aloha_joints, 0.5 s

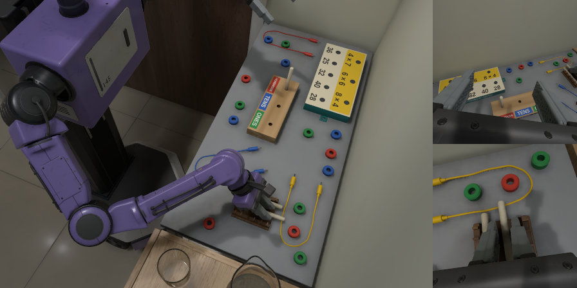R joints 48 34 120 95 3 86 28, 627 -144 28, 60 0 -80, 0 -100 0, 22. L joints 151 104 54 139 56 69 -4, 482 302 334, 84 -25 -48, -38 -91 -18, 94. Torso joints 721. Camera 629 -547 974, -19 49 -85, 93 38 1
[2.636, 1.811, 0.944, 2.422, 0.977, 1.208, -0.077, 1.00, 0.838, 0.589, 2.098, 1.660, 0.044, 1.502, 0.496, 0.24, 0.721]

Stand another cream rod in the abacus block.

[2.636, 1.811, 0.944, 2.422, 0.977, 1.208, -0.076, 1.00, 0.834, 0.585, 2.095, 1.655, 0.041, 1.495, 0.501, 0.01, 0.721]
